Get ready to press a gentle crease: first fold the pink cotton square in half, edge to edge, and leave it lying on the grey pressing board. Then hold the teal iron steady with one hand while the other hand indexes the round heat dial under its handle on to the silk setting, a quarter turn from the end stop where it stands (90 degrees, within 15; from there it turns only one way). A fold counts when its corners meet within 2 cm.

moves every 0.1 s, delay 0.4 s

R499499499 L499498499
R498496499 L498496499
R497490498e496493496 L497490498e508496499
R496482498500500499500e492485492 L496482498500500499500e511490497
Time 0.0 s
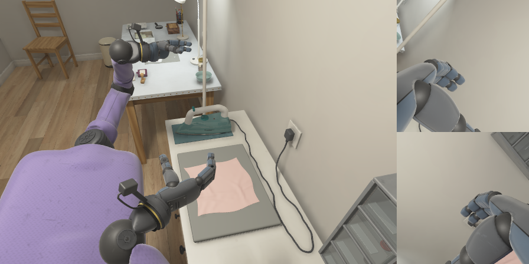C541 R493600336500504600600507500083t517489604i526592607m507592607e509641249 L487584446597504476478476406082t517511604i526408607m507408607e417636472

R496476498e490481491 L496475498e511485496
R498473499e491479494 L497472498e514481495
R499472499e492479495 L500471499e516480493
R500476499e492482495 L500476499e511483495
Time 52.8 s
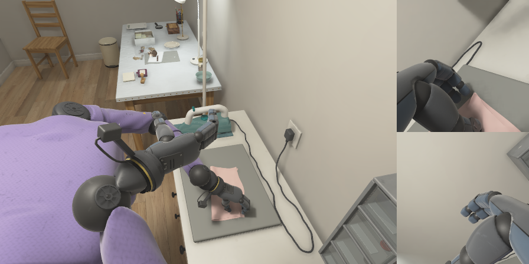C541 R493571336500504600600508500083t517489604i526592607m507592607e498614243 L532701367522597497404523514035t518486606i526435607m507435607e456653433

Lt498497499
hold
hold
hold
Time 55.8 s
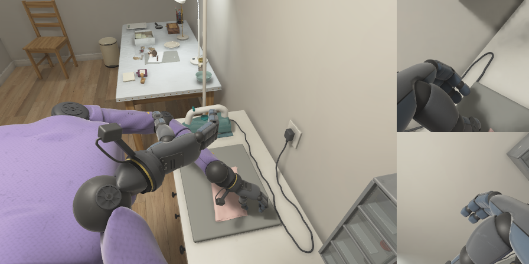C541 R493571336500504600600508500083t517489604i526592607m507592607e498614243 L545693364522597497404522514034t517485606i526435607m507435607e463648426

L486477532507514500500e487476530
L482482542507512501500e479479535
L480486547507511501500e475481535
L480487547506511500500e473482533
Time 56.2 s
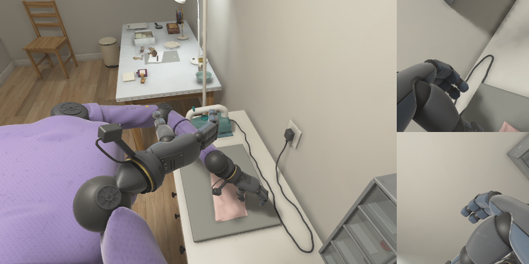C541 R493571335500504600600508500083t517489604i526592607m507592607e498614243 L544686369522597502406521528051t517493606i526426607m507426607e463642431

L480487546506511500500
L480487546506511501500
L480487546506511501500
L480487547507511500500
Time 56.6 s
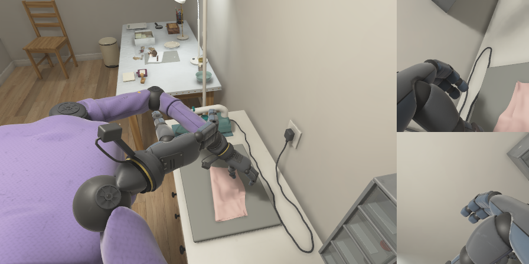C541 R493571336500504600600508500083t517489604i526592607m507592607e498614243 L536679387523597508413517547052t517494606i526426607m507426607e455632446

L480487546507511500500
L480486546507511501500
L480486547507511501500
L480487546506512500500
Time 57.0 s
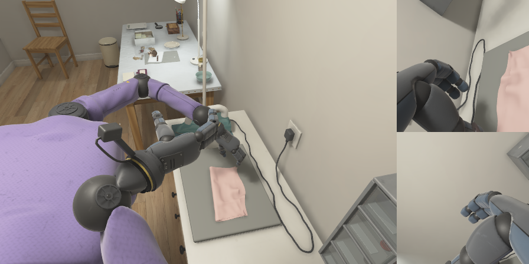C541 R493571336500504600600508500083t517489604i526592607m507592607e498614243 L528674408524596512422511562052t517494606i526426607m507426607e441625458

L480487546506512500500e478494508
L480487546507511501500
L480487546507511500500
L480488546507511500500
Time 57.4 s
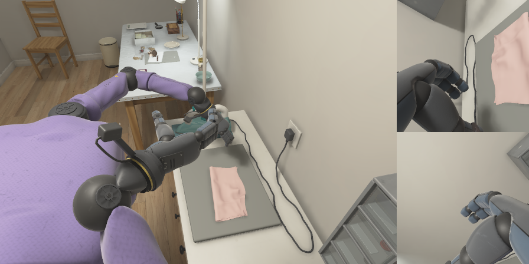C541 R493571336500504600600508500083t517489604i526592607m507592607e498614243 L520668428526595517434504575052t517494606i526426607m507426607e428622465

L480489546507512501500
L480491546507512501500
L479495546508512500500
L478498546508513500500
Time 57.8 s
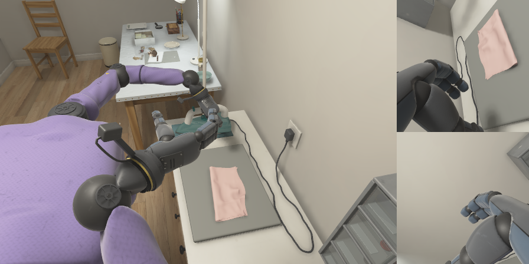C541 R493571336500504600600508500083t517489604i526592607m507592607e498614243 L512663449530593521448497585052t517494606i526426607m507426607e418620469

L480501542507512500500
L484505536506510500500e501498500
L492510522504506500500
L498511508
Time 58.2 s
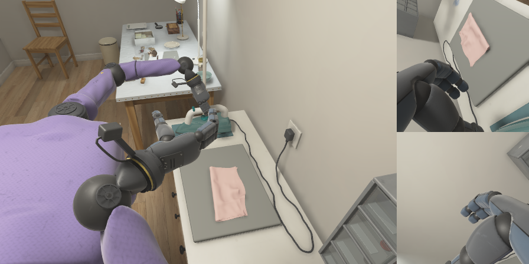C541 R493571336500504600600508500083t517489604i526592607m507592607e498614243 L503660470533591525464488592052t517494606i526426607m507426607e412620470

L500507500
L500501498
hold
hold
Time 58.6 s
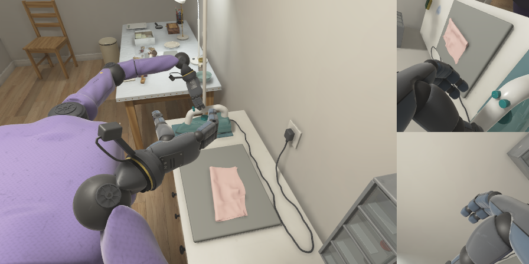C541 R493571336500504600600508500083t517489604i526592607m507592607e498614243 L499664483537589527476482595052t517494606i526426607m507426607e411619470

hold
hold
hold
L500498497
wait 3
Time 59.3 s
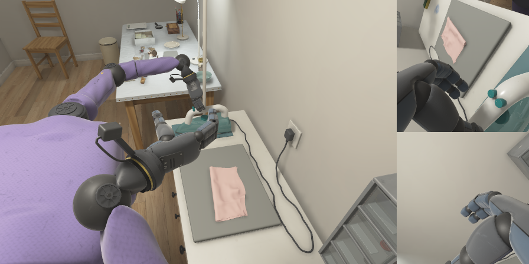C541 R493571336500504600600508500083t517489604i526592607m507592607e499614243 L499665483537589527475481595052t517494606i526426607m507426607e411620470

L501503501
L503508503
L505513505501501500500
L507515507
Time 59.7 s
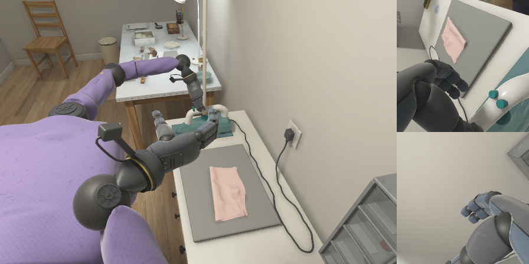C541 R493571336500504600600508500083t517489604i526592607m507592607e499614243 L499665483537589527475481595052t517494606i526426607m507426607e412620470

L507517507500501500500
L507517506
L506514505
L504510504
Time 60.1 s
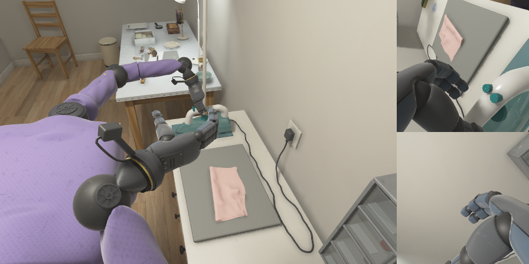C541 R493571336500504600600508500083t517489604i526592607m507592607e499614243 L501670485537589527476481595052t517494606i526426607m507426607e414621470

L501505502
L500500500
hold
Lt500493500i500506500m500506500
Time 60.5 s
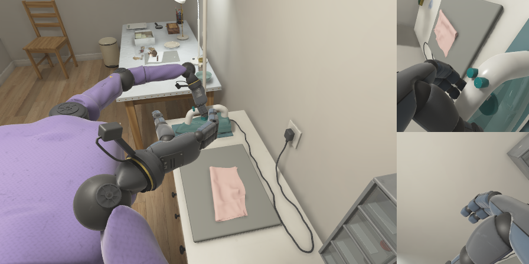C541 R493571336500504600600508500083t517489604i526592607m507592607e499614243 L504677488537589526477481596052t517494606i526426607m507426607e420624468

Lt500487500i500512500m500512500
Li500512500m500512500
Lt500489500i500513500m500513500
Lt500490500i500511500m500511500
Lt500491499i500507499m500500499
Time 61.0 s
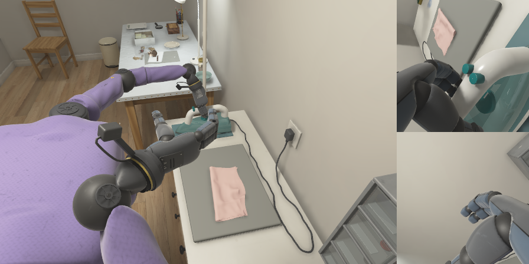C541 R493571336500504600600508500083t517489604i526592607m507592607e499614243 L505679488537589527477481595051t517493606i526427607m507427607e421625468

Lt500501500m500500499
Lt501487496i500512495m500508497
L499498500500500500500t503474490i500523490m500515495
Lt504464482i500529485m500518493
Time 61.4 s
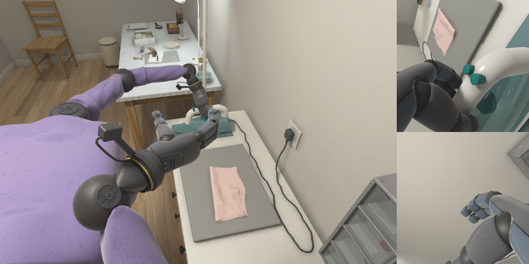C541 R493571336500504600600508500083t517489604i526592607m507592607e498614243 L505679488537589526477481596024t517480606i526440608m507440608e421625468

Lt504465483
Lt504465483i500528485m500517493
L498495499
L498490499t504466483
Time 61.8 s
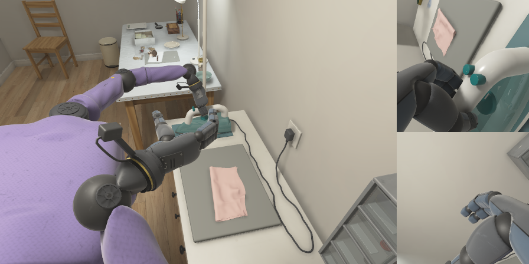C541 R493571336500504600600508500083t517489604i526592607m507592607e499614243 L505679488537589526478481596020t517477605i526441607m507441607e422625468

L499484498t504467484i500527486m500516494
L500476496t502468485i500526487
L499472493500499499500t498470486
L495474485500493500500t496472487i500524488
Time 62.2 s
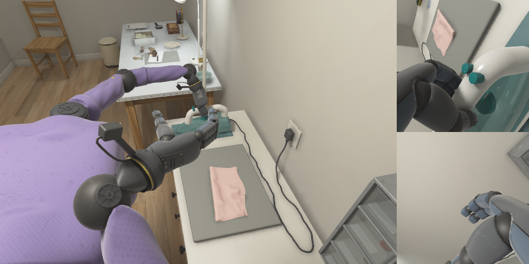C541 R493571336500504600600508500083t517489604i526592607m507592607e499614243 L505679488537589526478481596018t517476605i526442607m507442607e422625467

L494481478500486500500t496473488m500514495
L493488472500483499500t496473489i500523489
R499501499t500505501i500494500m500494500 L493493469500481499500t496474489
R500510504499498499500t500511501i500488500m500488500 L493494468499481499500t495475489i500522489m500513495
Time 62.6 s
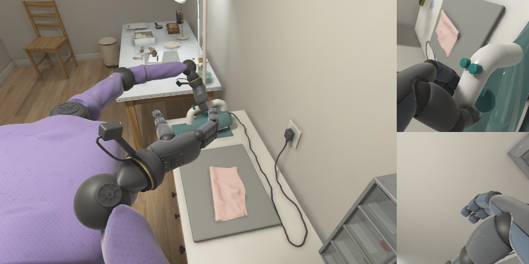C541 R493571336500504600600508500083t517489604i526592607m507592607e498614243 L505673488536589527477481595016t523475605i526443607m507443607e420623468

R501521511497496498500i500488500m500488500 L494494468499481499500e487494502
R503532517496494498500t500511500i500488500m500488500 L494495468499481499500t494476490i500521490m500512495
R504538520495492498500t500511501i500494500m500497500 L493495468499481500500
R504541521494492497500t500505500m500496500 L493494468499481500500
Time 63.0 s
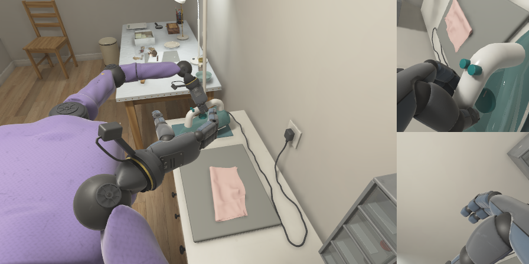C541 R493571336500504600600508500083t517490604i526591607m507591607e498614243 L502669478529589535456480587016t521475605i526443607m507443607e410621470

R504543522494492497500t500513500i500492499m500495500 L493494468500481500500t494477491
R504543523495492497500t501523497i500483497m500491499 L493495469500481500500
R504542523495492497500t500498500i500499500m500499500 L494495469499480500500
R504542522495492497500i500504500m500504500 L494495469499480499500
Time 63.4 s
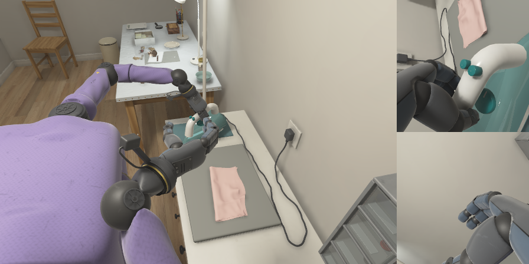C541 R494584344492511599600505508058t517503606i526577607m507577607e499624244 L499669465519589541433481572017t521475605i526443607m507443607e404620471

R504542522494492497500 L493495469500481499500
R504541523494492497500 L493495469500481500500
R504541523495492497500 L494495469500481500500
R504542522495492497500 L494495470500481500500
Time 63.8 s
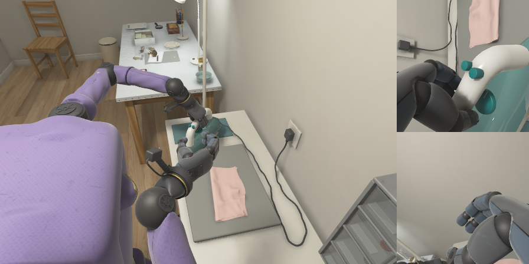C541 R497604354480520596598502520033t517520605i526568606m507568606e498636247 L496669452506589545416481550017t519476605i526443607m507443607e406620471

R504542522494492497500e499506511 L494495471500481500500
R504542523494492497500e500503513 L495499475500484500500t495476490
R504541523495492497500e501502516 L496505481500488500500
R504542524494492497500 L497510489
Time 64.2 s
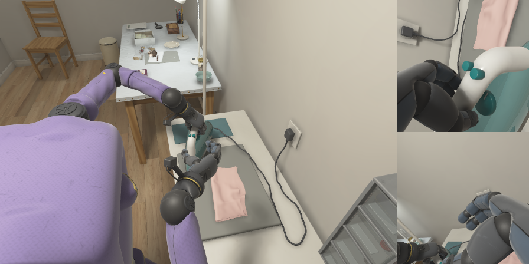C541 R499623365470529591595500532054t517506606i526575606m507575606e497645251 L493669439494589545405481524018t519476605i526443607m507443607e414620470

R504541523494492497500 L498512496
R503542524494492497500 L499510498t495475489
R503541523495493497500 L499507499501499500500
R503534519496494497500 L499505498
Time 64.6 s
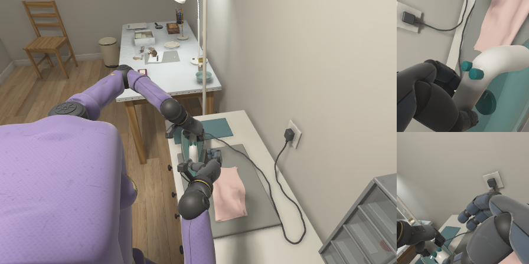C541 R501642375460538584590499543054t517506606i526575606m507575606e496647256 L491671429484589542402481502018t518476605i526443607m507443607e424621467

R503526514496495498500 L499508499t498481493i500516493m500508497
R502513507 L500504499500500500500t502497500i500502499m500499500
Lt504508502i500493502m500493502
Lt504510502i500490502m500490502
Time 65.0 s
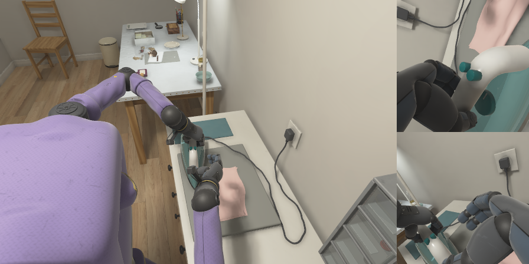C541 R503661386452546575584499554054t517506606i526575606m507575606e498646266 L491677429483589542402481500015t515475604i526444607m507444607e425623467

Lt502510502i500490502m500490502
Lt501519502i500482501m500482501
Li500484500m500484500
hold
